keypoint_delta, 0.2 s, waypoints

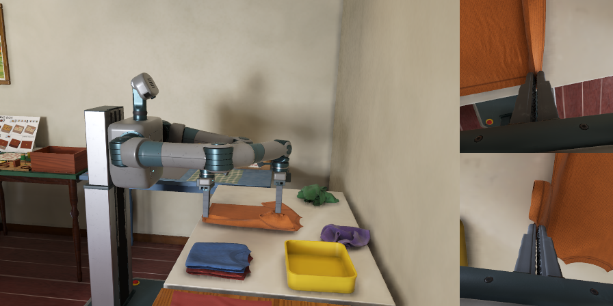R 213 585 1519, -1 100 -9, 13 9 99, 4. L -94 644 1602, -2 99 -15, -13 -16 -98, 4. Base. Camera 1472, 0 22 98, 100 -2 0

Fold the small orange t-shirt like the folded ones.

R505487549500498493499499483 L503497523497495484496497474 B500500500
